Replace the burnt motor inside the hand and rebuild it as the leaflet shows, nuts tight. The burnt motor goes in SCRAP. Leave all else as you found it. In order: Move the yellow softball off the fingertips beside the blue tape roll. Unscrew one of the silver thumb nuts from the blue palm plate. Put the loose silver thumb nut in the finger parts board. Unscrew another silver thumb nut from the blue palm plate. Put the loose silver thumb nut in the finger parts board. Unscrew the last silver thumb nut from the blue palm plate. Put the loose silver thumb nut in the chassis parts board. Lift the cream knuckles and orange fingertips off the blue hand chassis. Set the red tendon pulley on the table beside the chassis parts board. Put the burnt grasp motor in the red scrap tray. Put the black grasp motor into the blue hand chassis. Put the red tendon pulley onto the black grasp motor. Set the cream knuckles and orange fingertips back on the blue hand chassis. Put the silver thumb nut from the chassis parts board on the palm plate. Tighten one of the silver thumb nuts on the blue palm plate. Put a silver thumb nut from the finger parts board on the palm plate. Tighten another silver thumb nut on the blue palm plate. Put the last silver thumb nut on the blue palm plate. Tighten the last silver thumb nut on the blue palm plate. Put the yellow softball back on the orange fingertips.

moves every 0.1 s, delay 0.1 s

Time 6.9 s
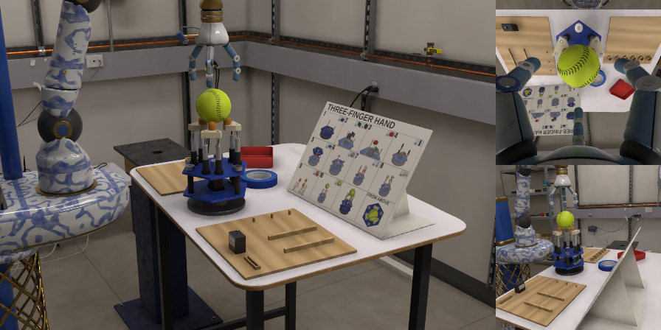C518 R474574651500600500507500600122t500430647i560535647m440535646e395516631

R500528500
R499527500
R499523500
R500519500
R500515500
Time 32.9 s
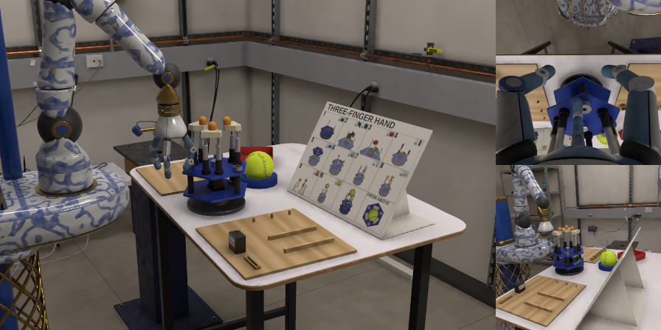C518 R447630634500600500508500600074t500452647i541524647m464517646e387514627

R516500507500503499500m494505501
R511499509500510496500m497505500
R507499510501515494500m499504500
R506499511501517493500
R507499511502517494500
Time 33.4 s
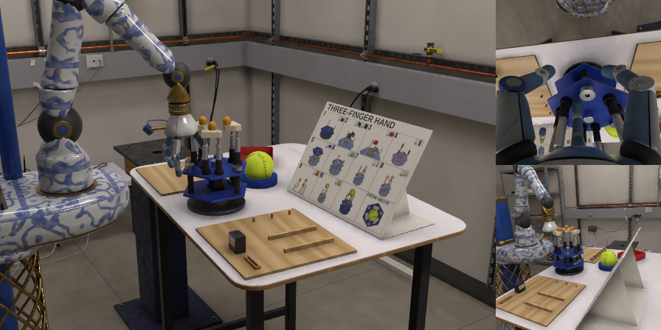C518 R454630638506600500525498597079t500452647i541524647m458523647e389514628

R507499511502516494500
R505500508502512495500
R502500504
hold
R500499500500500500500
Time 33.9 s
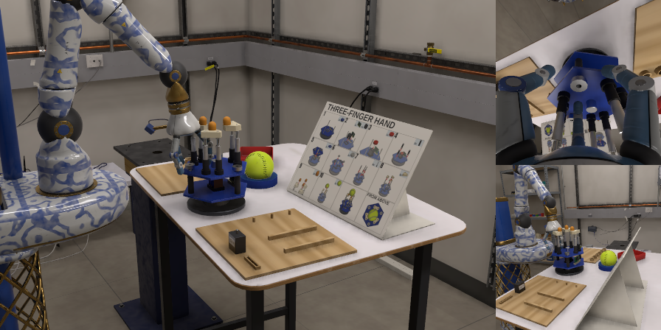C518 R457630643514599501544493590079t500452647i541524647m458524647e389514629

hold
hold
Rt500506500i495497500m505498500
Rt500511500i490494500m510495500
Rt500512500i490494500m511494500
Rt500512500i489494500m511494500
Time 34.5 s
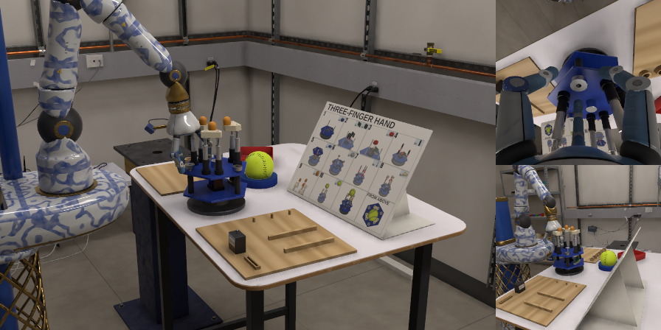C518 R457630643514599501544493590062t500462647i534519647m466520647e388514628

Rt500513500i489494500m511494500
Rt500513500i489494500m511494500
Rt500513500i489494500m511494500
Rt500511500i489494500m511494500
Rt500506500i495497500m505497500
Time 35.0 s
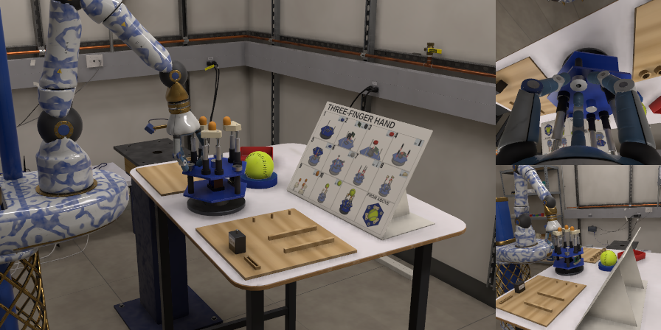C518 R457630642514599501544493590026t500480647i518511647m481511647e388514628

Rt500501500m505497500
Rt500505497i494496497m505497497
Rt500511495i487492494m512493494
Rt500516492i481489489m517490489
Ri481489489m518490490
R500500500500496500500m517490490
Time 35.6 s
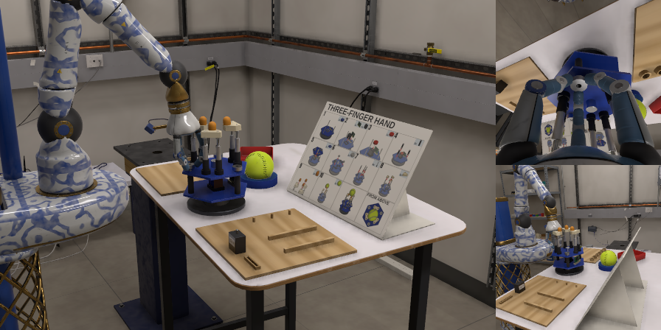C518 R457630642514599501544493590021t500482647i517510647m484510646e388514628

R500499500500489500500t500515493
R501499500500483501500
R501499500500482501500
R500499500500482500500
R500499500500481500500
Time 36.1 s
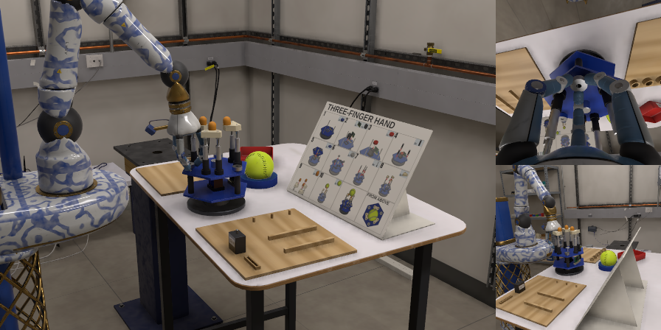C518 R457630642512599504520494598021t500482647i517509647m484510646e389514628

R500499500500481501500
R500499500501482501500
R500499500501482500500
R500499500500482499500
R500499500500482499500
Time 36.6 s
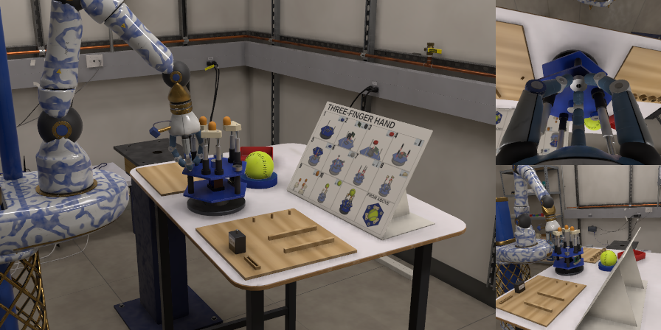C518 R457629642510599508484493598021t500482647i517510647m484510646e389514628

R500499500501482500500
R500494500501486500500
R500485500
R492480497
R479481491500500500500
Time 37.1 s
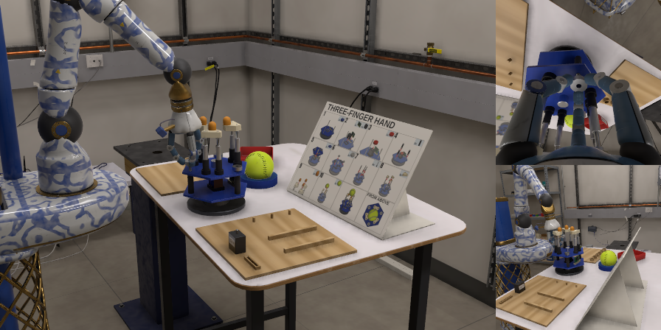C518 R456625642509599511461493592021t500482647i517510647m484510646e385513626

R470481489500503500500
R466480494499508501500m516489491e457500481
R468481503499512502500e461503483
R473482511499516502500
R478487518499518502500
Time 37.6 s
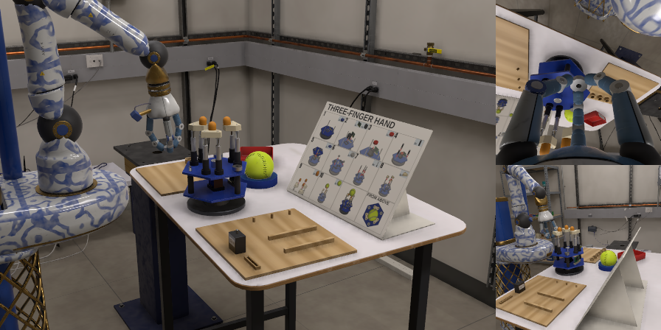C518 R440614641510599509474493596021t500482647i517510647m484509646e363514617

R483496523499519502500
R488505525499519502500
R492510525500518502500
R495514526500518501500
R497518529500519500500
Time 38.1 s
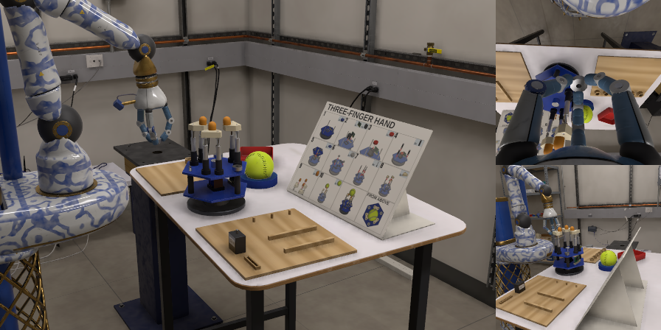C518 R433615653510599504510495599021t500482647i517510647m484509646e363514620

R497521531500519500500
R497521531501518500500
R498521530501518500500
R498521530500519499500
R498521531500519499500
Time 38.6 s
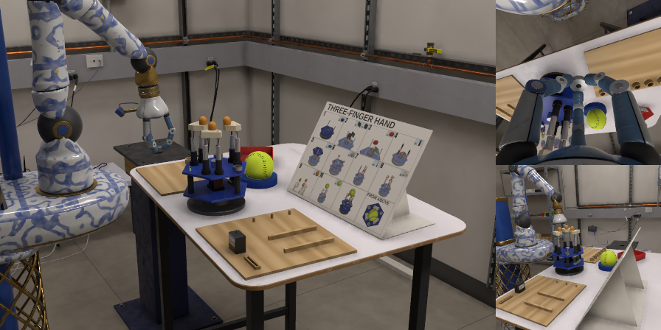C518 R431626670510599500544496590021t500482647i516510647m483509646e379513629

R497521531501518499500
R497522530501518499500i482488489m516490491
R498522531501518499500
R498521531500518498500
R497521530500518498500
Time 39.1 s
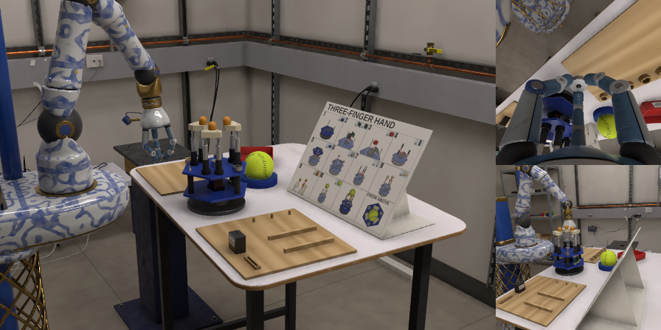C518 R430639687511599495573495568021t500482647i517509647m484509646e397518643

R497521529501519498500
R498521526501519498500
R498524520501514498500
R499528512
R500526505
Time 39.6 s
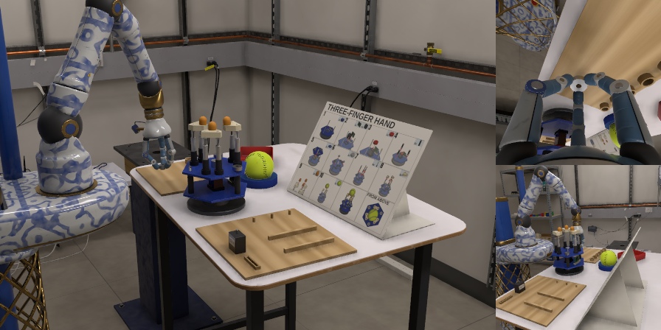C518 R429652701511599492590493543021t500482647i517509647m484509646e405527660

R500518501
R499509500
R500503499500500500500
hold
R500500500
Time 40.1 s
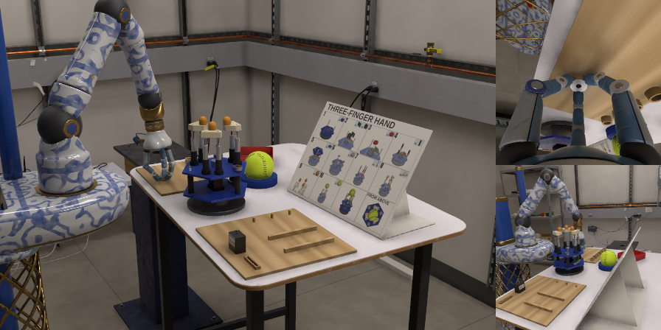C518 R429659701512599492590493543021t500482647i517509647m484509646e406529663

hold
hold
hold
R501501500
hold
hold
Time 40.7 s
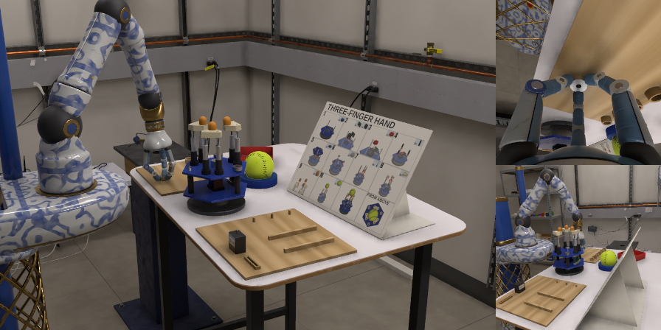C518 R429659701512599492590493543021t500482647i516509646m483509646e406529664

Rt500511495i486491492m512493494
Rt500504499i495497498m504497499
Rt500499500i501500500m499500500
Rt500499500i501501500m499500500
Rt500498500i502501500m499501500
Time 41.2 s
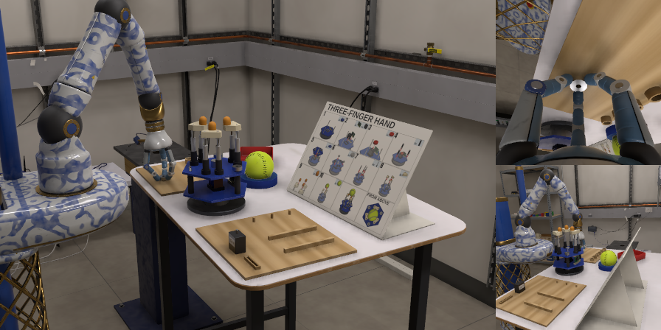C518 R429659701512599492590493543024t500480647i518510647m482510647e406529663

Rt500498500i502501500m499501500
Rt500494500i505503500m496503500
Rt500489499i507504500m492505499
Rt500488499m494504500
Rt500490499i505503500
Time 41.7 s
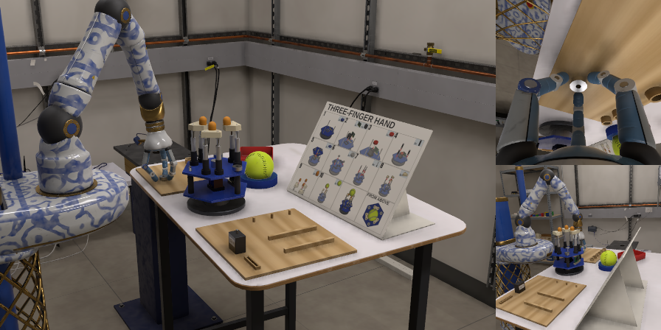C518 R429659701512599492590493543041t500470646i523513646m475514646e406529664

Rt500499500i504503500
Rt500503501
Ri503502501
hold
Rt500504499i495497499m505497498
R501498500t500508497i489493496m510494496
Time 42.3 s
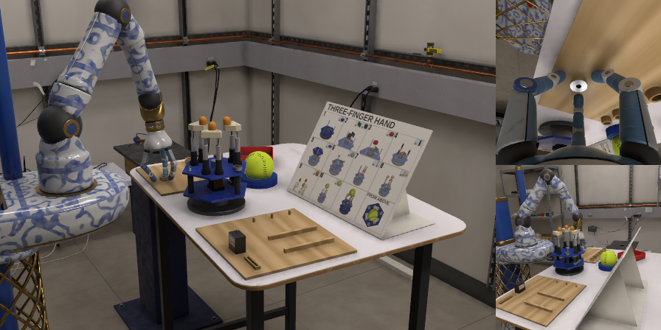C518 R429659701511599492590493543044t500470647i527516647m475515647e406529664

R504485500500502500500t500506498i491494497m508495497
R508471499500504500500t500497501i503502501m495502501
R517471498501509501500
R527478499502515501500
R532482499501518501500m497502501
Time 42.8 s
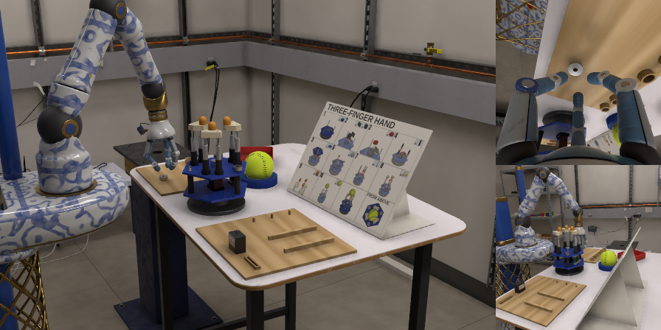C518 R435648701510599493594493533040t500471646i524514646m476514646e406525656

R532482498501518500500
R531482496501517500500
R531482494501517500500
R530482492501517500500
R529481489501518501500
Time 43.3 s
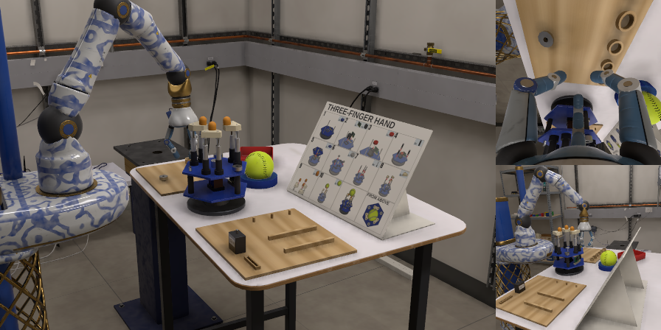C518 R452638699506599492600494500043t500470647i525515646m474515646e409525653

R527481486500518501500
R526482484500517500500
R525482481500517500500
R524482478500518500500
R523482477500517500500
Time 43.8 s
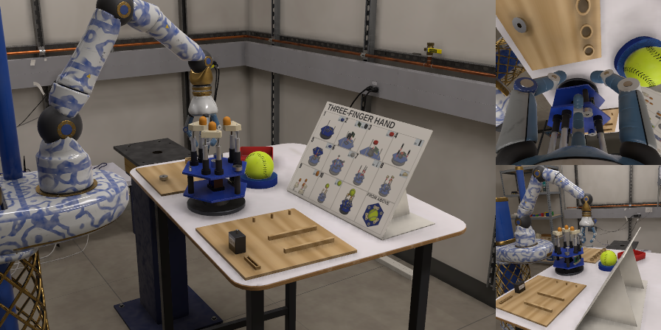C518 R467627690502600492594495466043t500470647i525515646m474515646e412525648

R522483477500517500500
R517489476499514500500
R511495474499509501500
R505502473500505500500
R501508473
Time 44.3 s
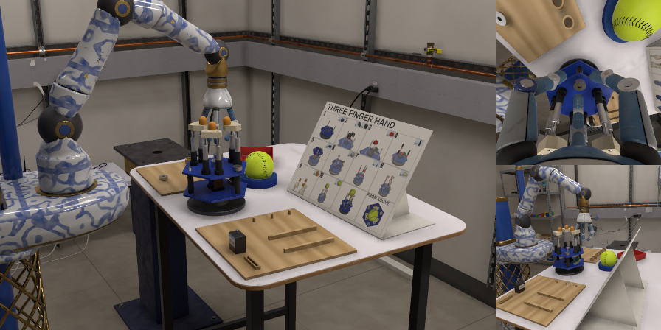C518 R476621676499600492583496444043t500470647i525515646m474515646e412524644

R499506483
hold
hold
hold
R500505500498507501500
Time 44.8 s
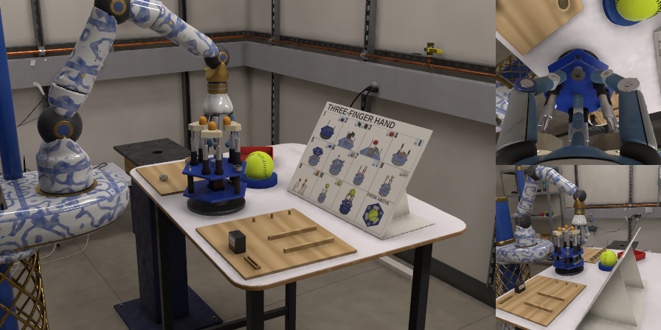C518 R476624670500600492582495443043t500470647i525515646m474515646e412523642

R500510501497514501500e509506505
R500511502496516500500
R500510501497516500500
R500510501498516500500
R501510500499515500500
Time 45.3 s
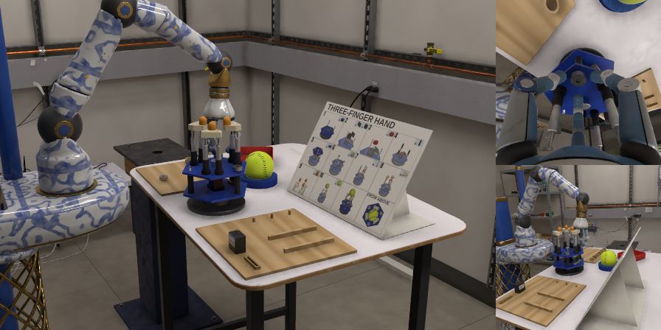C518 R475629670495599487565493424043t500470647i525515646m474515646e416527646

R500506500500509500500
hold
hold
hold
Rt500503500i498499500m502499500
R500500500t500509500i493496500m507496500
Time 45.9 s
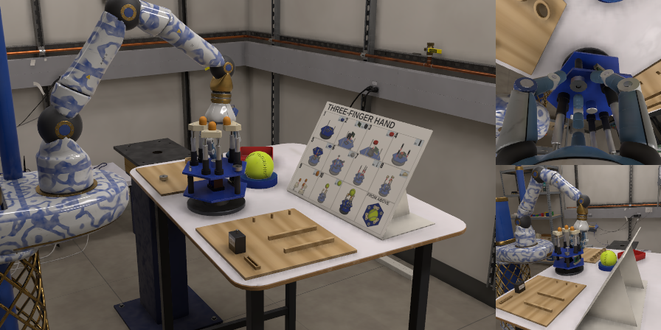C518 R475631670494599487556493417042t500471647i525515646m474515646e417527647

Rt500512500i490494500m510494500
R500500500500501500500t500511500i490494500m510494500
Rt500504499i496497499m504498499
Rt500510495i489493494m513493493
Rt500517490i480488487m521488486
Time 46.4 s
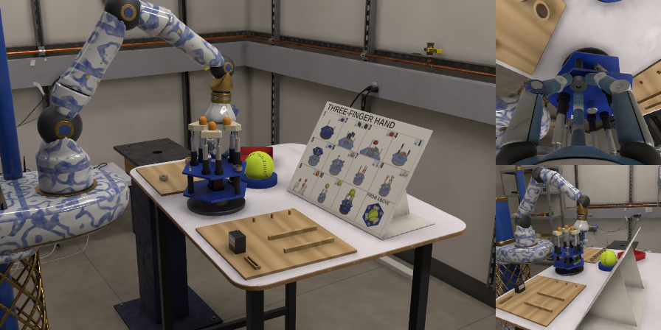C518 R475631670494599487555493417023t500481647i517510646m482511647e417528647

Rt500514493i484491491m517490490
R500499500500498500500
R500499500500491500500t500512494m516489491
R500499500500485500500
R500499500500482500500
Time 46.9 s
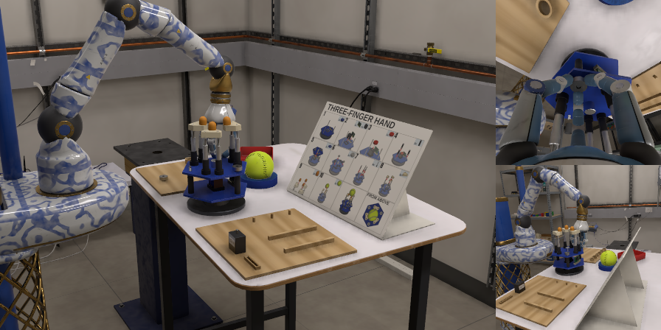C518 R475631670495599487565493424021t500482646i516510646m482509646e417527646

R500499500500481500500
R500499500500481500500
R500499500500481500500t500513494i487490492m518492491
R500499500500481500500
R500499500500482500500
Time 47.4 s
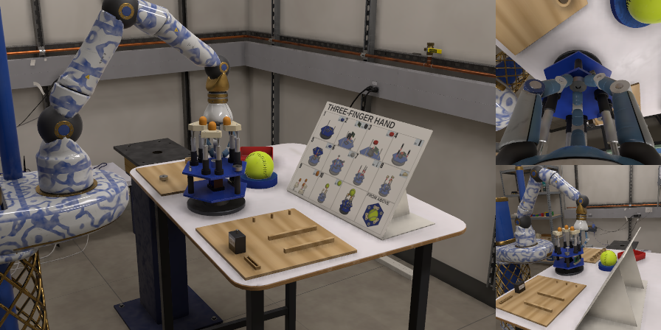C518 R475631670501599486588493453021t500482646i515510646m482509646e415526645

R500499500500489500500t500514493i485490491m519491490
Rt500516492i483489489m521490488
Rt500515493i485490491m519491489
Rt500516492i483489489m521490488
Rt500510495i490493494m514494493
Rt500504498i496497498m505498498
Rt500499500i501500500m499500500
Rt500499500i501501500m499501500
Rt500499500i501501500m499501500
Rt500498500i502501500m499501500
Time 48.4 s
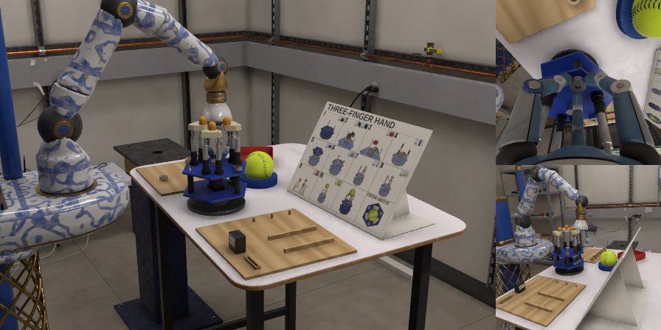C518 R475631670502599486592493462026t500479646i517511646m480510646e415526644

Rt500494500i505503500m496503500
Rt500488500i510506501m491506500
Rt500484500i515508501m487509500
Rt500483500i517509500m484510500
Rt500485500i516508500m486509500
Rt500490500
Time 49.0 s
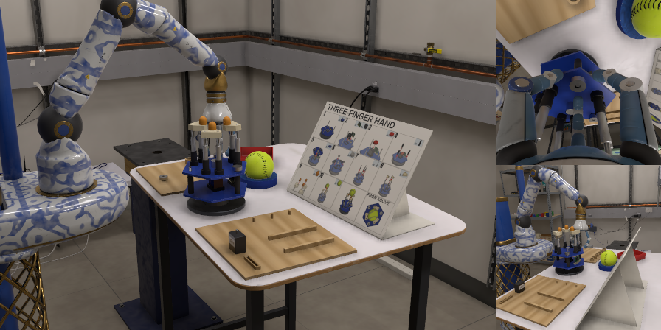C518 R475631670502599486592493462063t500460647i534520647m465520647e415526644

hold
hold
R500500501501501500500i501501500
R500500504504505500500
R501500508507510500500
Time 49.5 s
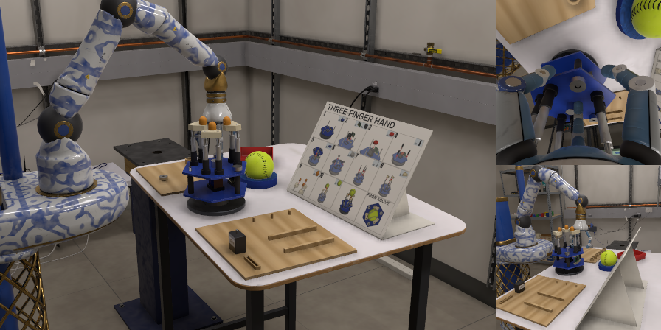C518 R475631671502599487591493460079t500452647i541524647m459524647e415526644

R501500510509513500500
R502500511509513501500
R508500512506508501500
R513500514
R512500516
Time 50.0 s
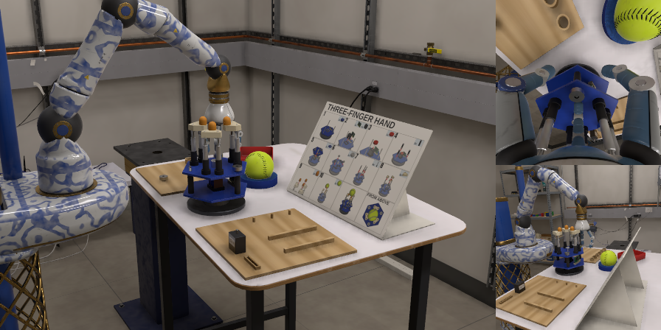C518 R478631677500600500582500443080t500452647i542524647m458524647e418527644

R506500516
R499500516m503497500
R494500514m503495500
R490500511
R486499507m500494500
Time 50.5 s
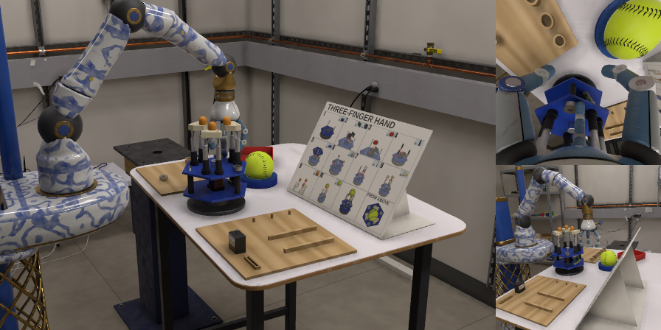C518 R479631685500600500583500444080t500452647i542524647m460528646e419529647

R484500502
R485500496500501500500m496495500
R488501491m493496500
R492501487m493499501
R499500486m494502501
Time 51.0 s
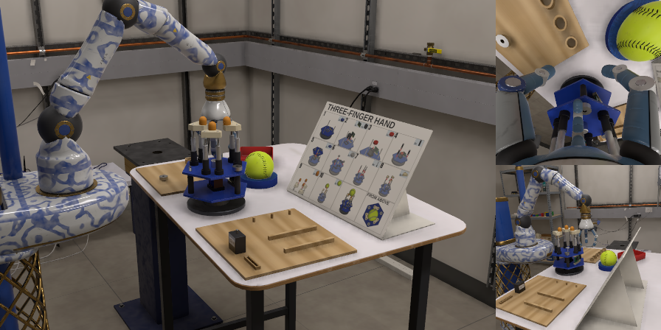C518 R472631684500600500582500443077t500452647i542524647m460519646e414526646

R504499487m497503500
R508499489m498503500
R512500492
R515500497m502507500
R515500503m505507500
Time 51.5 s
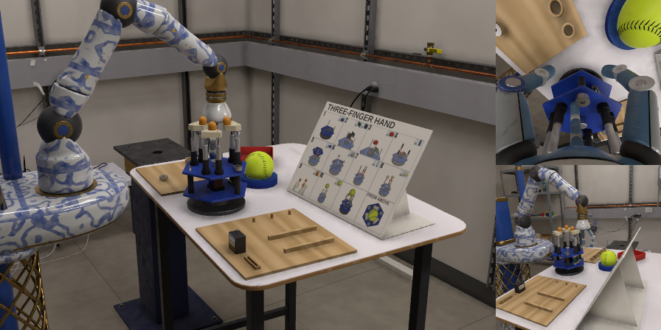C518 R476631679500600500582500443082t500452647i542524647m451519646e416526644

R512500509m508506500
R508500513m510501500
R502500515m512498500
R497499514m511495500
R492499512m511493500
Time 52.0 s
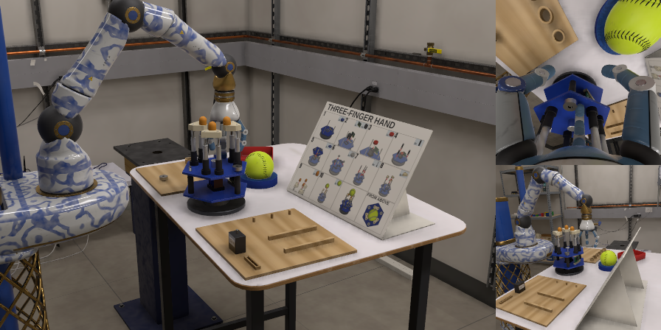C518 R480631683500600500582500443083t500452647i542524647m457531646e419529647

R488500508m507494500
R486501502m503494500
R486500497m498495500
R488500492m494496501
R492501488m490497501
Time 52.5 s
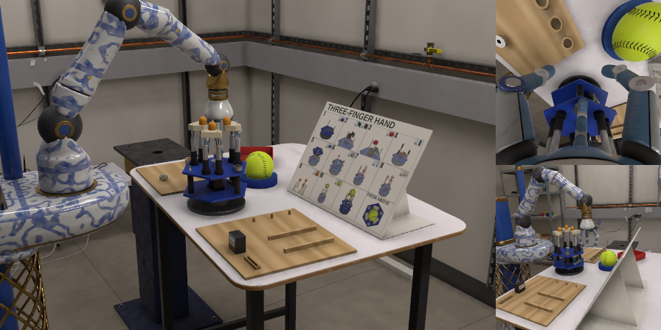C518 R474631685500600500583500444072t500452647i542524647m472525645e415526646

R498501485m486500502
R503502484m482502502
R508502487m481508502
R512501491m483513502
R514500497m490513501e510504497
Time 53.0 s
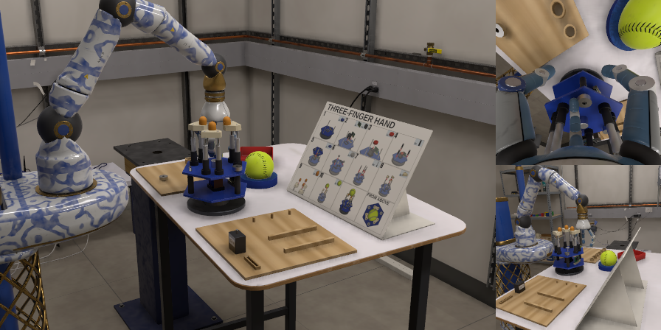C518 R474631679500600500582500443080t500452647i542524647m455515646e415526644

R513500503m497510500
R510500508m502504500
R506500512m508499500
R502500513m510497500
R497500514m512494500
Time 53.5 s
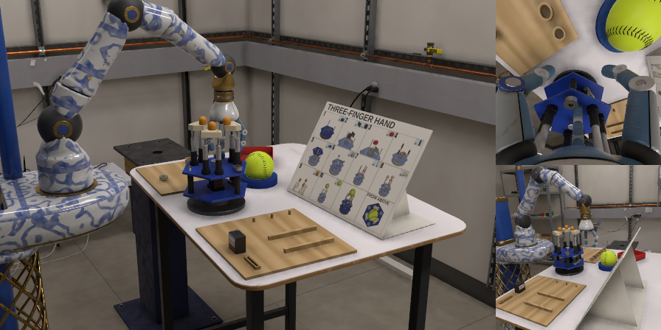C518 R480631682500600500582500443086t500452647i542524647m450530647e420529646

R491500512m511491500
R487500508m510490500
R485500503m504488500
R486500497m498489500
R489500491m494492500
